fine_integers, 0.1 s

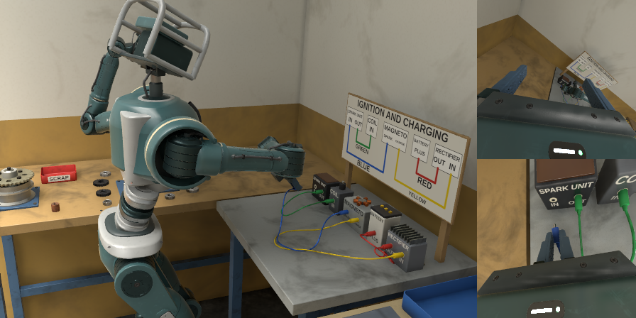R 548 107 59, 60 9 -79, 14 -99 0, 13. L 172 416 463, 96 -5 -29, 8 -91 41, 110. Base. Camera -214 -1315 732, 33 88 -34, 94 -34 3
54788,10730,5899,-29204,-2038,-9964,1263,17245,41566,46291,22669,4497,16595,11000,0,0,0

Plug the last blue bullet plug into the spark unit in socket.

56130,11189,5510,-29584,-331,-10216,50,17243,41556,46294,22664,4488,16595,11000,16,-1,2
